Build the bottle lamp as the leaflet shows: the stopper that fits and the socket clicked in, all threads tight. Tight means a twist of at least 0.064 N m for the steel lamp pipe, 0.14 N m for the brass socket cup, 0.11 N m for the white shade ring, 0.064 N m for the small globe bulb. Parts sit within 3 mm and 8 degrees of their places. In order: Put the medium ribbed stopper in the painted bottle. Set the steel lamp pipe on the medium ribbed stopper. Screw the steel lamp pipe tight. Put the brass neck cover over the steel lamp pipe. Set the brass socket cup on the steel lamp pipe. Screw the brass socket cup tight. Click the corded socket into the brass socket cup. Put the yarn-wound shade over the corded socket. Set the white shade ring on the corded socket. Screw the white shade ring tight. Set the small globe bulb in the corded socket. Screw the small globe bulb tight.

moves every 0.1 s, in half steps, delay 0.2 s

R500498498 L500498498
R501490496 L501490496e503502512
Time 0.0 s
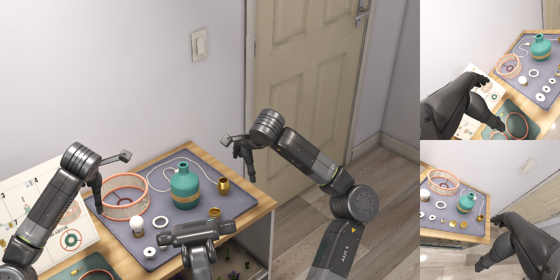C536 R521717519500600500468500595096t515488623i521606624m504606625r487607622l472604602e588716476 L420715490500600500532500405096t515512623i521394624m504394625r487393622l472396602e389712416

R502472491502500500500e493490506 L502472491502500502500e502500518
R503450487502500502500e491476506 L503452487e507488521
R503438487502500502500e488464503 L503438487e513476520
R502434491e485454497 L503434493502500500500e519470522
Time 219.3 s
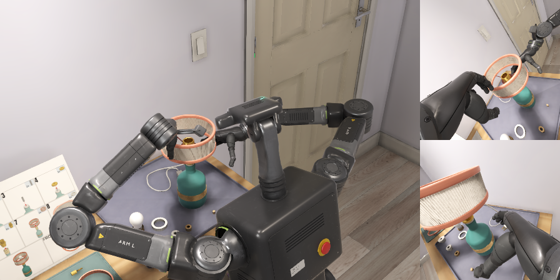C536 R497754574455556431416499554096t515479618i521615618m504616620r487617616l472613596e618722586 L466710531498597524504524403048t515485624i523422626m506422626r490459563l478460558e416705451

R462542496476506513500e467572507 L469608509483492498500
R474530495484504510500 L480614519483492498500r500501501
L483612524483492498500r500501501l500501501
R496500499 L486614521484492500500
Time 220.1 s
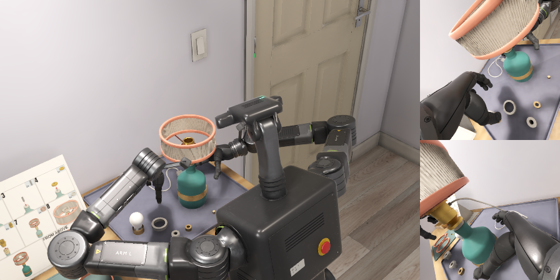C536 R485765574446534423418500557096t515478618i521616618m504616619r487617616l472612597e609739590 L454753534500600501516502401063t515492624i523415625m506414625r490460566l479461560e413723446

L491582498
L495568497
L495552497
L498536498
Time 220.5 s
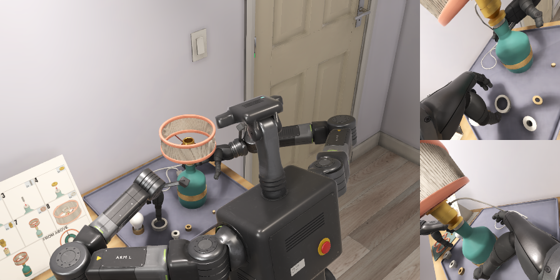C536 R486765574446534423418500557096t515478618i521616618m504616619r487617616l472612597e609739590 L452772534500600500517500402063t515492624i523415625m506414625r490460566l479461560e413732444

L500516498
hold
hold
hold
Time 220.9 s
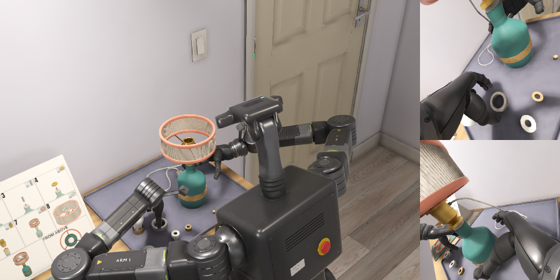C536 R485765574446534423418500557096t515478618i521616618m504616619r487617616l472612597e609739590 L452778534500600501518501402063t515492624i523415625m506414625r490460566l479461560e413736443

hold
hold
L502498500
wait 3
R487504480 L502514498
R475512463e475510508 L502532498t500496500i500502500m500503500
R469516452e467510509 L500538498t500494500i500505500m500505500
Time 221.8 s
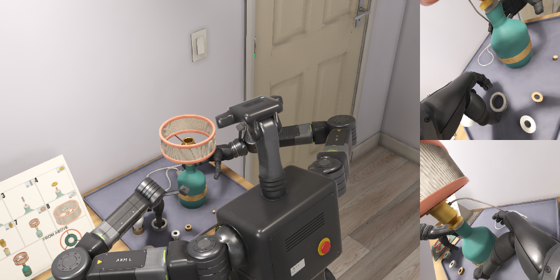C536 R485765574446534423418500557096t515478618i521616618m504616619r487617616l472612597e609739590 L452778534500600501517501402063t515492624i523415625m506414625r490460566l479461560e413736443

R472516455t500503502i500497502m500498502r500496502l500492506e467504509 L500530498t500494500m500505500
R475512463t500505503i500495503m500495503r500494503l500490507e467498509 L500514498500500500500t500495500i500505500m500505500
R481510469i500494503m500495503r500495503e473496508 L502506498t500496500i500505500m500505500
R490506482t500505503i500494503m500495503r500496503l500496502e483496506 Lt500496500i500505500m500505500
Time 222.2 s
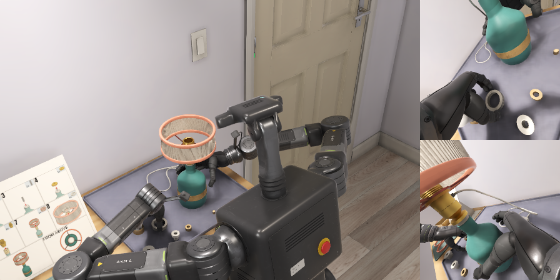C536 R480768565446534423418500557096t515479619i521614619m504615620r487615617l472607601e602740592 L452785534500600501517501402053t515487624i523419625m506419626r490460566l479461560e414740443

R495502489t500505503i500496503m500495503r500496503l500496502e491496504 L502500500t500501500i501500500m500505500
Rt500501500i500497502m500495502r500495502l500498501e494498501 Lm500502500
Rt500500499i500495502m500495501r500493501l500502499 Lt500495500i500502500
Ri500499500m500495501r500494500 Lt500489499i499505499m500503499r500500498l501500498
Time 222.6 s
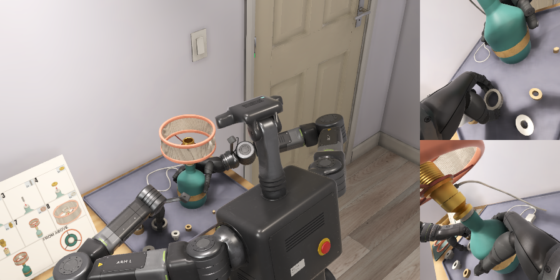C536 R478769562446534423418500557096t515483621i521609623m504609624r487610621l472600605e600739593 L452785534500600500517500402048t515486624i524422626m506423626r490460566l479461560e414740443

Rr500495500 Lt501486498i499507499m500505498r500500497
Rm500494500r500495500 Lr500500497l501500497
Rr500495500l500504498 Lt501487498i500507499m500506498r500500497
Rt500499500m500495500r500495500 Lm500506499r500500497l501500497
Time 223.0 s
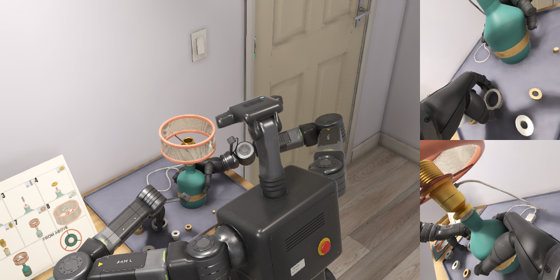C536 R477770562446534423418500557096t515483620i521608623m504603625r488602622l472602604e599739593 L452786534500600500517500402046t515484624i524423625m506424625r490460564l479461558e414740443

Rm500495500r500501500 Lr500500497
Rm500495500r500501500 L500486498t501486498i499507499m500507499r500500497l500500498
Rt500503501m499500500r500499500 L502468498t501485498i499508499r500500497l500500498
Rt500508502i500497501m500499500l500499500 L500440500l500499498
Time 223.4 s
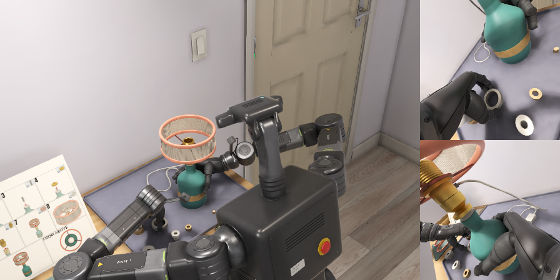C536 R477770562446534423418500557096t515482620i521608623m504598625r487599621l472605602e599739593 L452786534500600500517500402045t515484624i524423625m506424625r491460561l480461555e414740443

Rt500512503i500495502m500498500r500498500 L502420502r500499498
Rt500510503i500494502m500496500r500497501l500501500 L501400504500494500500e496448519
Rm500494500r500495501l500503499 L501388504500484500500r499499499l500499499e499438531
L501380506500466500500e499434543
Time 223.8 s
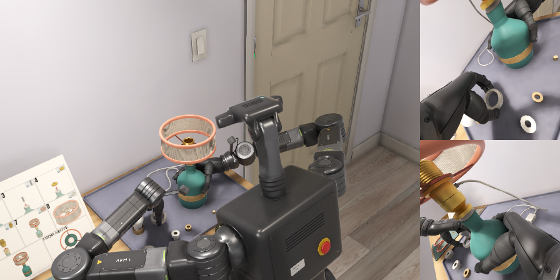C536 R477770562446534423418500557096t515488622i521606624m504597625r487599621l472604602e600739593 L452776534500600500518500402045t515484624i524423625m507424625r491460558l479460553e413736444

Ri500498501r500497500l500499500 L502380508500450500500e508430562
Rt500508502l500498501 L502380508500440500500r500498499l500499499e517422574
Rl500499501 L502378508500434500500e523414575
Rt500507501i500496501r500496501l499498501 L502380508500434500500e534398568
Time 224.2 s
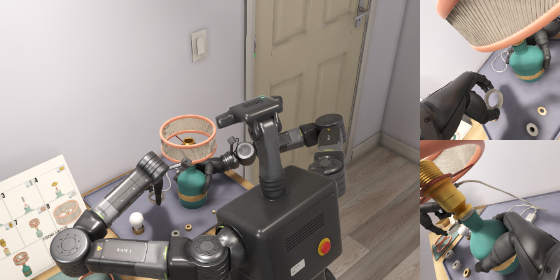C536 R478770562446534423418500557096t515488622i521604624m504597625r487598622l472605602e600739593 L452754536500600500537500407045t515484624i524424625m507424625r490459557l479459552e413723451

Re496500501 L502378508500434500500e546372549
Ri500495501l500502499 L504378509498436500500e561354534
Rt499504501i500497501l500505497 L507378511498436500500e577350524
R498498500500500498500 L521388520500436500500e595360530
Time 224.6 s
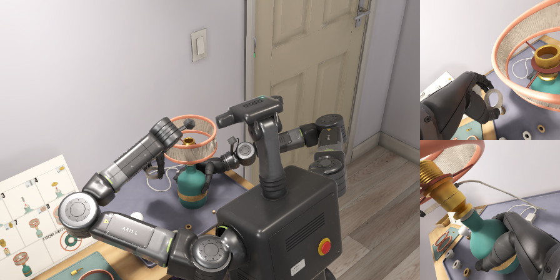C536 R478770562446534423418499557096t516490623i521605624m504597625r487599622l472601604e600740593 L452731538500600500573500432045t515484624i524424625m507424625r490458556l478458551e419703464

Rl500499500 L540402532500434502500e614374542
Rt499505501r501497500l500498501 L560432550500436502500e633394563
L576466567500436502500e649418579
Rt499505501l500498501 L583492576502436500500e647458596
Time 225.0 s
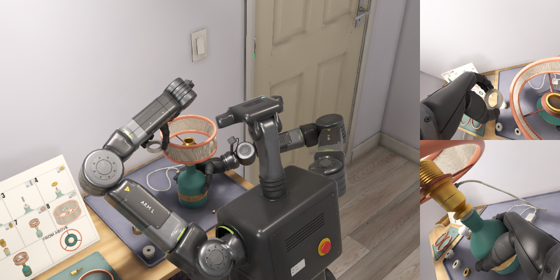C536 R478770562446534423418500557096t515489623i521605624m504597625r487599622l472603603e600740593 L456709542500600500595500470045t515484624i524424625m507424625r490458556l478458551e437676470

L583502578502436500500e648490604
Rr500496501l499498501 L570516566502444500500e631510592
L550532550502458502500e597520568
L527546529502474502500e547524545
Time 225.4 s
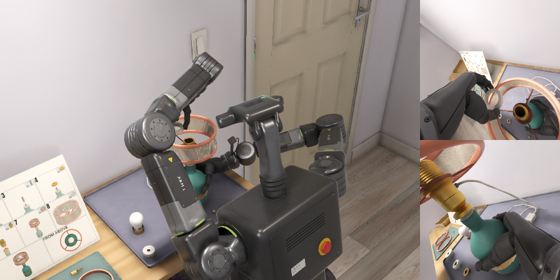C536 R478770562446534423418500557096t515489623i521605624m504597625r488599621l473597606e600740593 L472705556500600500599500514045t515484624i524424625m507424625r490458556l478458551e466665488

Ri499496501m500493500l500502499 L510554510e502524528
L500550500e477522517
L497538497e474520512
L499522496
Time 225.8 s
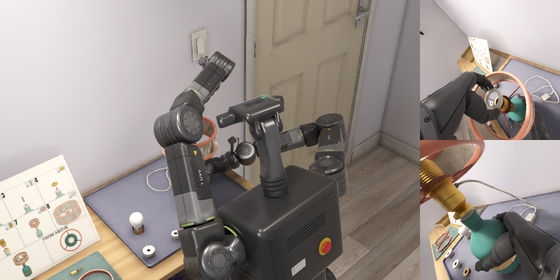C536 R478770562446534423418500557096t515489623i521605624m504597625r488599622l473596607e599739593 L479713564499600500594501535045t515484624i524424625m507424625r490458556l478458551e477669498

L499510496500500498500
L500498498
hold
hold
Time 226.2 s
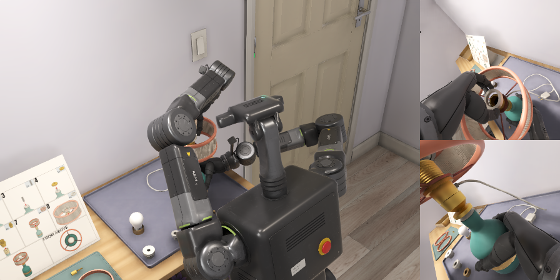C536 R478770562446534423418500557096t515489623i520604624m504597625r488599622l473596606e599739593 L479719563499600500594500534045t515484624i524424625m507424625r490458556l478458551e473672499

hold
hold
L497498497
hold
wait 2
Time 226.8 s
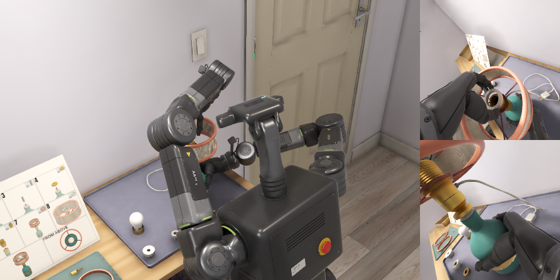C536 R478770562446534423418500557096t515489623i520604624m504597625r488599622l473597606e599739593 L479719564500600500594500534045t515484624i524424625m507424625r490458556l478458551e473672499

L499500496
L500502492
L500506490e490506502
L500508492e489510505
L499510496e492512508
